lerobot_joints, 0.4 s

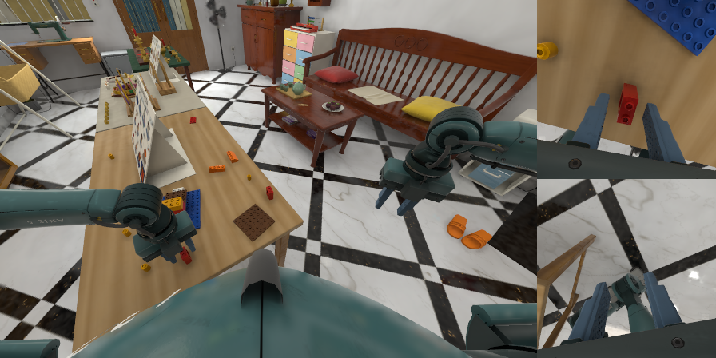R joints 103 74 -105 125 -88 87 -104, 358 -307 145, -1 0 -100, -45 -89 0, 39. L joints 87 61 -112 135 -109 74 -68, 301 217 41, 0 0 -100, 58 -82 0, 39. Torso joints 319. Base. Head -1 46. Camera 110 -2 508, 69 -2 -72, -3 -100 0
{"right_j1.pos": 103.2, "right_j2.pos": 74.5, "right_j3.pos": -104.8, "right_j4.pos": 124.7, "right_j5.pos": -88.1, "right_j6.pos": 86.5, "right_j7.pos": -103.6, "right_grip.pos": 35, "left_j1.pos": 87.4, "left_j2.pos": 61.1, "left_j3.pos": -112.0, "left_j4.pos": 134.7, "left_j5.pos": -108.6, "left_j6.pos": 73.8, "left_j7.pos": -68.3, "left_grip.pos": 35, "t1.pos": 318.8, "forward.pos": 0.0, "left.pos": 0.0, "turn_left.pos": 0.0, "pan.pos": -1.5, "tilt.pos": 46.0}

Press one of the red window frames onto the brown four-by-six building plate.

{"right_j1.pos": 103.2, "right_j2.pos": 74.5, "right_j3.pos": -104.8, "right_j4.pos": 124.7, "right_j5.pos": -88.1, "right_j6.pos": 86.5, "right_j7.pos": -103.6, "right_grip.pos": 35, "left_j1.pos": 85.8, "left_j2.pos": 60.6, "left_j3.pos": -112.7, "left_j4.pos": 133.9, "left_j5.pos": -110.6, "left_j6.pos": 72.7, "left_j7.pos": -68.0, "left_grip.pos": 35, "t1.pos": 318.9, "forward.pos": 0.1, "left.pos": -0.1, "turn_left.pos": 0.0, "pan.pos": -1.5, "tilt.pos": 46.0}
